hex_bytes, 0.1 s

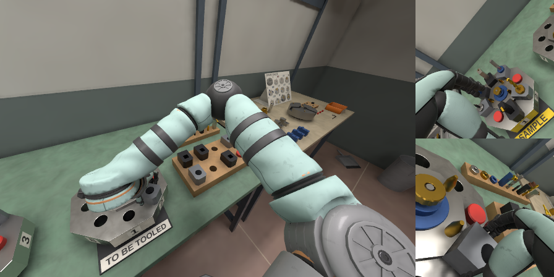R -157 417 246, 0 100 -2, 17 1 99, 60, tips 13 3 104, 20 76 106, 6 76 105. L -386 168 -115, 0 100 0, 58 0 -81, 81, tips 13 10 103, 18 -89 104, 3 -90 105. Base. Head -36 31. Camera 1369, 5 61 79, 100 -8 0

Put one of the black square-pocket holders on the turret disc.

7FB8017958017FC81C493800800800800800800800800800800800800800800800000800800800800800800800800800800800800800800
